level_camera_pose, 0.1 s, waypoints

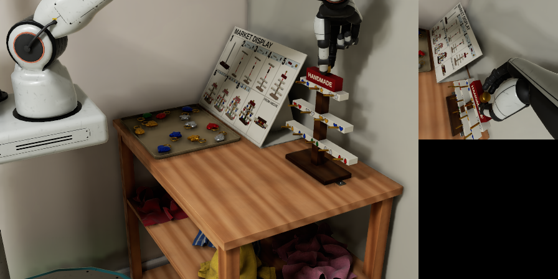R 300 414 1373, 0 100 0, 31 0 95, 36, tips 21 38 177, 34 95 178, 9 95 178, -14 57 93, -30 55 85. Camera 726, -1 42 91, 100 1 0
R575604593500600500531500595036t500500500i500500500m500500500r500500500l500500500

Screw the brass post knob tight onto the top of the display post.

R575604593500600500532500595022t500509500i500492500m500492500l500499499
